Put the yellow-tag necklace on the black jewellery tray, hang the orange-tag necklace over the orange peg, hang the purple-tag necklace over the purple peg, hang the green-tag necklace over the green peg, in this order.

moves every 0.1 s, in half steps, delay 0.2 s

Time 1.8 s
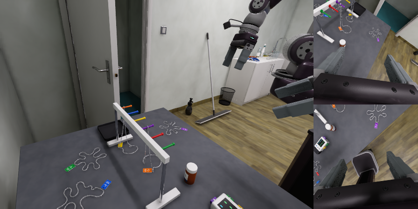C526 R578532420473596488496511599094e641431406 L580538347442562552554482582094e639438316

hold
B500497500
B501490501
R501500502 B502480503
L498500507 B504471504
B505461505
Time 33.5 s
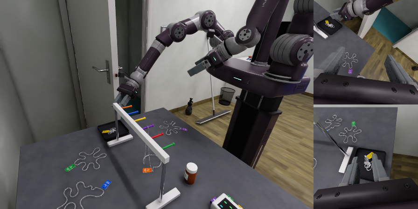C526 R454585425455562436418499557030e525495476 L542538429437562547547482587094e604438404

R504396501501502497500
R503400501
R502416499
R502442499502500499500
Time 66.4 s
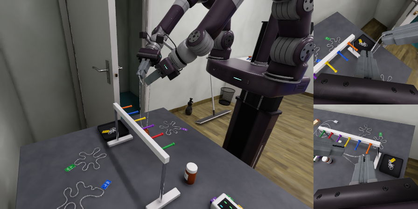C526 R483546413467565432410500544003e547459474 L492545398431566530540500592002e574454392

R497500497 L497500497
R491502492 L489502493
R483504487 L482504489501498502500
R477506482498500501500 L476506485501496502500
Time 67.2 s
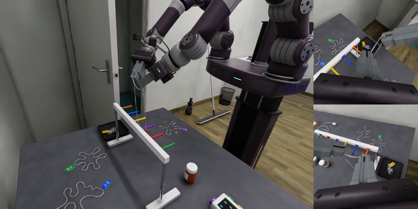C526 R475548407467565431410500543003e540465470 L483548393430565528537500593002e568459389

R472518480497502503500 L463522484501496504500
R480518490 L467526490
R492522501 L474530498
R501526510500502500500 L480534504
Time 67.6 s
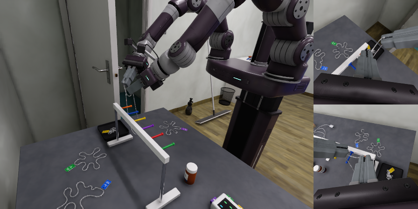C526 R468553402466564431410500544003e535471467 L474553389429564527535500593002e562467387

R511528522 L488534508501500502500
R520528529502502499500 L493530511
R524528530502502499500 L495524512499502503500
R524526528 L497522509
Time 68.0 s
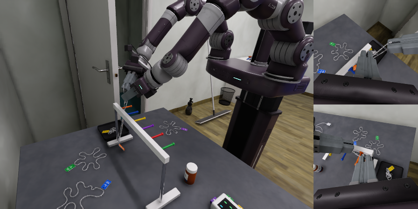C526 R470559406466564431411501545003e535474468 L471561391428564528536500593002e558474387

R521522525502502499500 L498516507
R518518522 L499510504
R514514517 L503504503
R510508511500502500500
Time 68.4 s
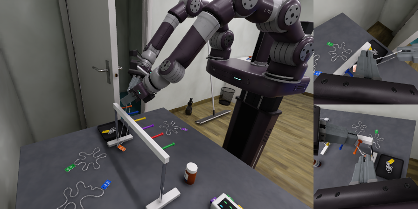C526 R474565411465565432411500546003e537476470 L470565392428564528537500593002e557478388

hold
L502496499
hold
hold
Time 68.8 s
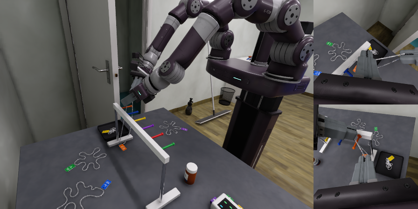C526 R475566413464565433412500547003e537476471 L470565392428564528536500593002e557478388

hold
hold
hold
hold
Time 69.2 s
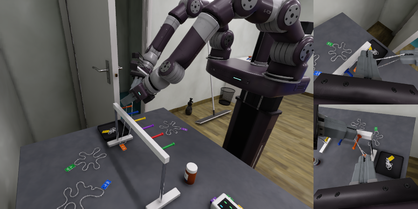C526 R475566413465565433412500547003e537476470 L470565392428564528536500593002e557478388

hold
hold
hold
hold
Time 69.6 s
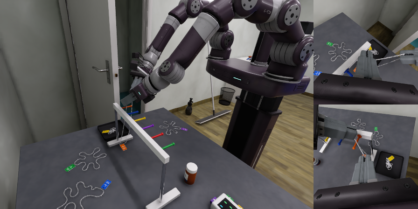C526 R475566413465565433412500547003e537476470 L470565392428564528536500593002e557478388

hold
hold
hold
hold
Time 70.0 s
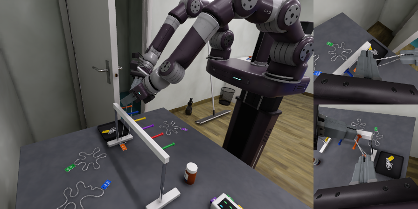C526 R475566413465565433412500547003e537476470 L470565392428564528536500593002e557478388

hold
hold
hold
hold
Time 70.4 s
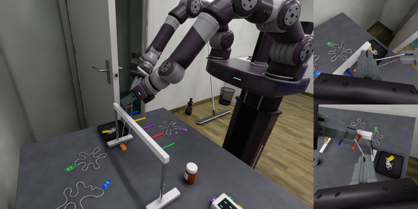C526 R475566413465565433412500547003e537476470 L470565392428564528536500593002e557478388

hold
hold
hold
hold
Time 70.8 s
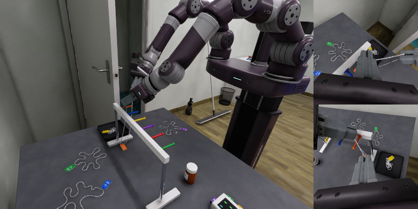C526 R475566413465565433412500547003e537476470 L470565392428564528536500593002e557478388

hold
hold
hold
hold
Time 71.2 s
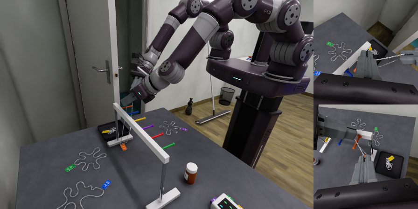C526 R475566413465565433412500547003e537476470 L470565392428564528536500593002e557478388

hold
hold
hold
hold
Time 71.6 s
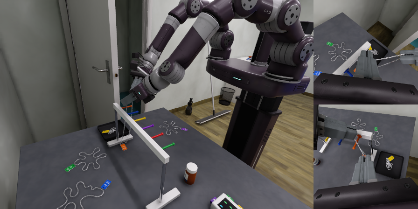C526 R475566413465565433412500547003e537476470 L470565392428564528536500593002e557478388

hold
hold
hold
hold
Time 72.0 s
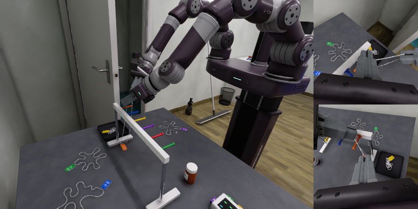C526 R475566413465565433412500547003e537476470 L470565392428564528536500593002e557478388

hold
hold
hold
hold
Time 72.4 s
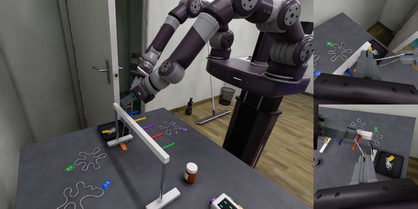C526 R475566413465565433412500547003e537476470 L470565392428564528536500593002e557478388

hold
hold
hold
hold
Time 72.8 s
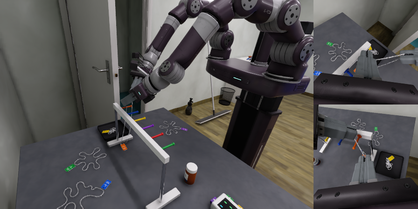C526 R475566413465565433412500547003e537476470 L470565392428564528536500593002e557478388

hold
hold
hold
hold
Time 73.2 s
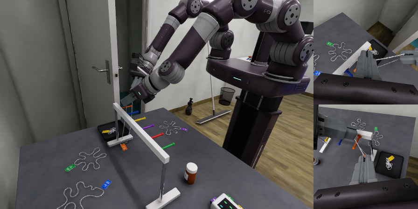C526 R475566413465565433412500547003e537476470 L470565392428564528536500593002e557478388

hold
hold
hold
hold
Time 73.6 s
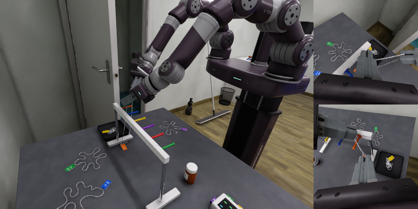C526 R475566413465565433412500547003e537476470 L470565392428564528536500593002e557478388

hold
hold
R504498501500500500511
hold
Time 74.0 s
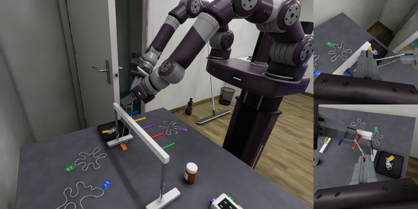C526 R475566413465565433412500547003e537476470 L470565392428564528536500593002e557478388

hold
hold
hold
hold
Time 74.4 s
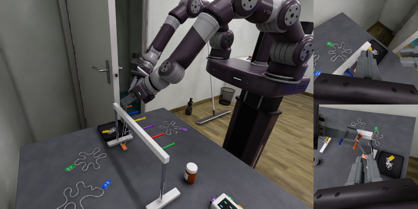C526 R475566413465565433412500547014e537476470 L470565392428564528536500593002e557478388

R503496503
R507488510
R513474521500500500506 L503498501500500500511
R520456536
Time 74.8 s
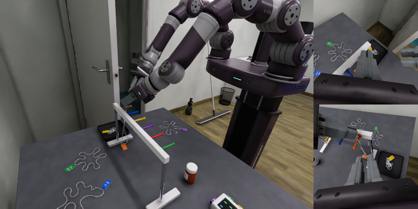C526 R476565413465565433412500547014e538475471 L470565392428564528536500593002e557478388

R526444546500500500520
R529442552
R526448546500498500505 L506494498
R519462532 L513488496
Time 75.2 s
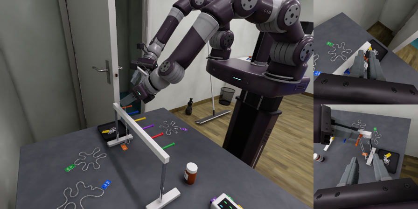C526 R480554423464565433412500547035e544464478 L470565392428564528537500593013e557478388

R512478517 L525476492500500500506
R506490506 L539458485
L550444480500500500515
L556442480
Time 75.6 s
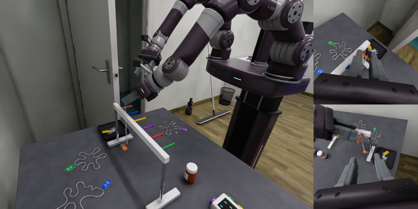C526 R483549427465565433411500546040e547459481 L475560390428564528536501593019e561472387

R503498501 L553448481500502500505
L538464488
L521478493
L510490497
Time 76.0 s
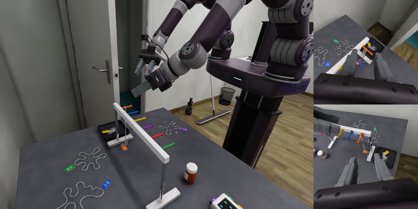C526 R483549428465565433411500546040e547459481 L485549386428563528537501593040e569461385

hold
hold
hold
hold
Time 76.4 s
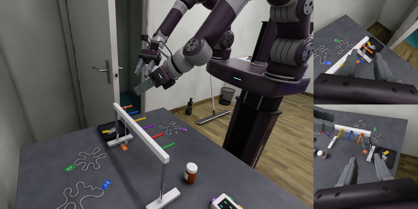C526 R483549428465565433411500546040e547459481 L486549386428564528537501593040e570460385

hold
hold
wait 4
R510506505500500500503 L511506507500502500503
R520518510502500499508 L523518513500504500509
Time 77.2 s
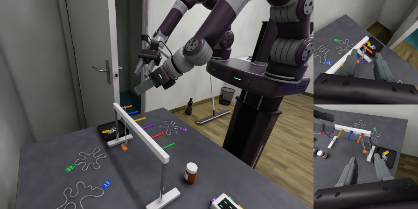C526 R483549428465565433411500546040e547459481 L486548386428564528537501593040e570460385

R535532518502498499500 L542534524499506498500
R548546526502496499507 L557548534499510498507
R559556532502494499500 L566556542499514498500e493516498
R563562532502494499508 L571562544499514498507e488520495
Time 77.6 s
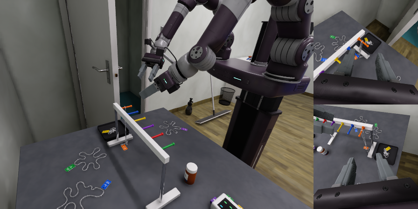C526 R490556431466566433411500545055e548462482 L494556391430564531542501591056e570462385

R563564532502494499500 L573564544499514496500
R564566534503494497507 L573566544499514496507
R564564534503496497500 L573562544499514498500
R564564534504496499507 L573562544499514498507
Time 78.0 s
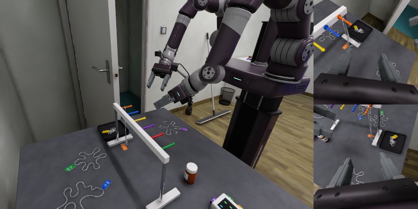C526 R503571439470567433409500541070e549469485 L509570400435566538551501586069e568467385

R564564534504494499500 L572562542501514496500
R563562532502494499506 L572562542501512496506
R559560532502496499500 L570560540499512496500
R553554529504496499500 L562554537499512498500
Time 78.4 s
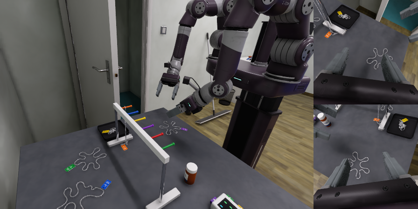C526 R517585446473569433407500537083e548478488 L525585409441568544559500581082e565477385

R540538521 L547540529499510498500
R527524512501498497500e487520506 L531524517499506498500
R514510506e486508502 L515510508
R505502503500500500503 L505502503500500500503
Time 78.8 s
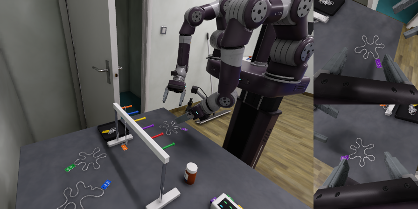C526 R525594450475570433406500535083e546485491 L535594415445569547565500576082e563486386

hold
R502498499 L504498499
R502498499
hold
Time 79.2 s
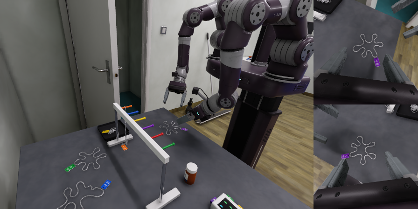C526 R526595451475570433406500535086e546486491 L536594415445569547565500576085e563486386

hold
hold
R503506497500498500479 L490506507500502500479
R503514491500498500460 L476514518500504500460
R505526482500496500460 L457524531500504500470
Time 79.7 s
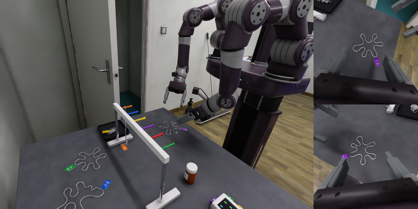C526 R526595450475570433406500535086e545486490 L535595416445569547565500576074e563487386

R508538474500494500474 L440534541500506500489
R511548469502492499500 L431538547500508500500
R509552468503492501500 L433538547498508501500
R509546476501494502500 L442540542498506501500
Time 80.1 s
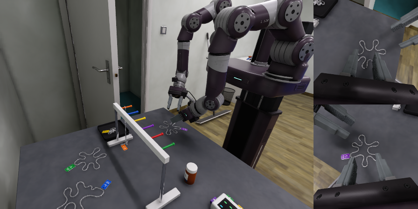C526 R527604445479570432405501531031e543494485 L522602424448569550569499573035e557494395

R506540486 L450542535
R504530492e479532486 L471538520501502502500
R501518497 L490530507
R501508497 L499516503
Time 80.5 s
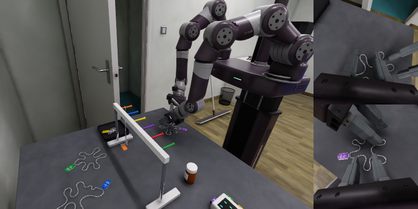C526 R528613441480570432404500528031e541503481 L511611432450569552571499570035e553504402

hold
L504498499
hold
hold
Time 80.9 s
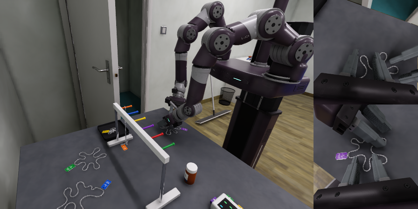C526 R528614441480570432404500528031e540505481 L511614432449569552571500570035e553507402

hold
R502500499
L500498500
hold
R500498500 L502498499
hold
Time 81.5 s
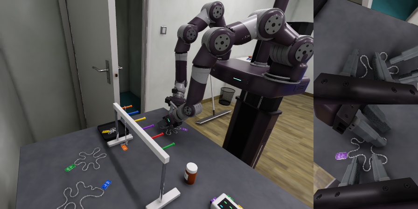C526 R528614440480570432404500528031e540505481 L511614432449569552571500570035e553507402

hold
R502500499 L500500500
R502502499 L497504503
R502504499 L497506505
R502504499 L499504503
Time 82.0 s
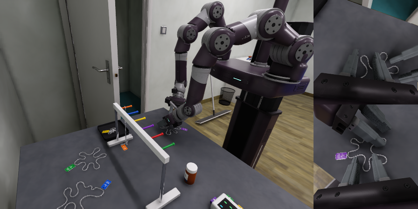C526 R527615440480570432404500528031e540505481 L511614432449569552571500570035e552507402

R502504499 L500504500
R503504501 L502504499
R503504501 L502506499
R502504499 L502506499
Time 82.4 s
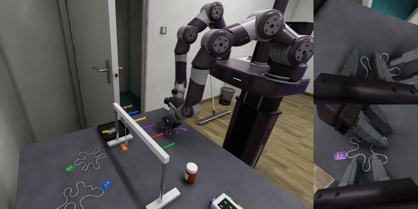C526 R527616440480570432404500528031e540506481 L510616433449569552571500570035e552509403

R502504499 L502504499
R502504499 L503504501
R502504499 L503506501
hold
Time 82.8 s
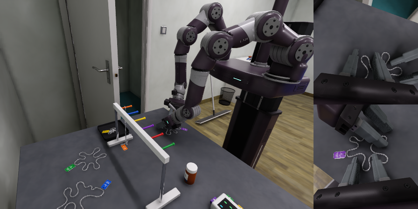C526 R528617440480570432404500528031e540508481 L510617433449569552571500570034e552510403

R500502500
L503504501499500498500
R500500500500500500496 L503502501499500498496
hold
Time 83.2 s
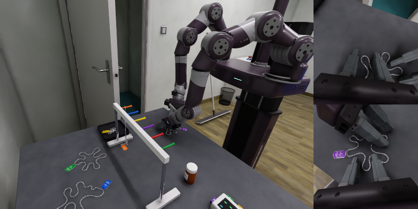C526 R528618440480570432404500528030e540508481 L510617433449569552571500570035e552510403

R502500499500500500496 L503502501499500498496
L504502501500500500496
R502500499500500500496 L505500503500500500496
L504500501499500498496
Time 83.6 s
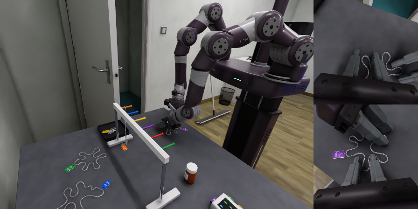C526 R527618440480570432404500528022e540508481 L510617433449569552571500570027e552510403

R502500499500500500496 L502500499499500498496
L502500499500500500496
R502498499500500500496 L503500501500500500496
L503500501500500500496
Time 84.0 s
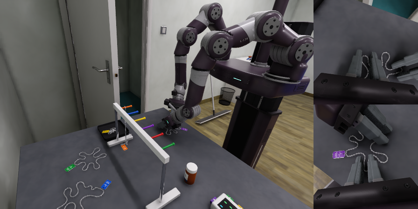C526 R527618441480570432404500528015e540508481 L510617433449569551571500570019e552510403

R502500499500500500497 L503502501500500500496
L503500501502500499496
R502500499500500500497 L502500499500500500497
L502500499500500500497
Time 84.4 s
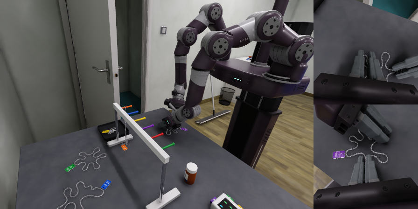C526 R527618440480570432404500528006e540508481 L510617433449569552571500570011e552510403

L503502501
L503502501500500500497
hold
R502500499500500500505
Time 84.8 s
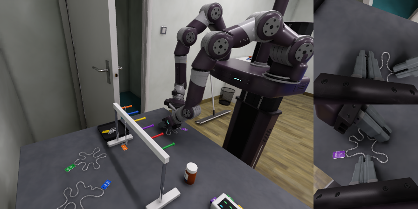C526 R527618440480570432404500528003e540508481 L510617432449569551571500570003e552510403

hold
L503500501
hold
hold
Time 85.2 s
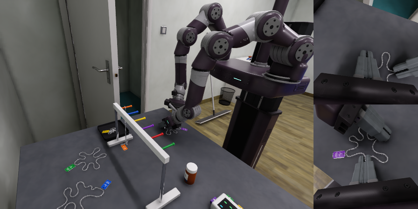C526 R527618440480570432404500528003e540508481 L510617432449569551571500571003e552510403

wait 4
R500492500 L503492501
R500480500 L504482501
R499466503500502500500 L506468498
R497454503500504500500 L508456498500498500500
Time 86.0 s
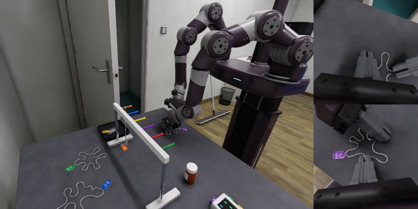C526 R527616441480570432404500528003e540506481 L510615433449569551571500570002e553508403

R492442502500506500500 L508442498
R490430503500506500500 L510432497500498500500
R489416504500508500500 L511418494500496500500
R487404504499508498500 L511406494500496500500
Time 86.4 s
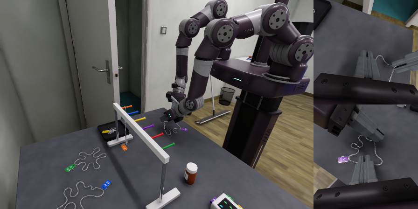C526 R525604442477571433405500532003e542494482 L512603432448569550570500572002e555496403

R487400504499508498500 L513402494502496499500
R487396504500508500500 L513400494502496499500
R485394505500510500500 L513398494500496500500
R485394505500510500500 L513398494500496500500
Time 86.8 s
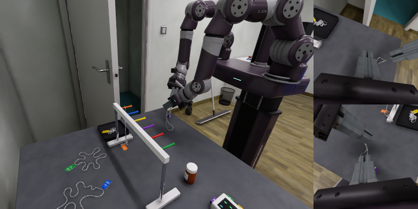C526 R522582443473571435408500539003e550473484 L515582430446569549567500574002e562476403

R485394505500508500500 L513398494500496500500
R486396502500508500500 L510400493499496498500
R485406492499506498500 L510406484501494497500
R483420480497504499500e521468501 L508414474502492499500e553434494
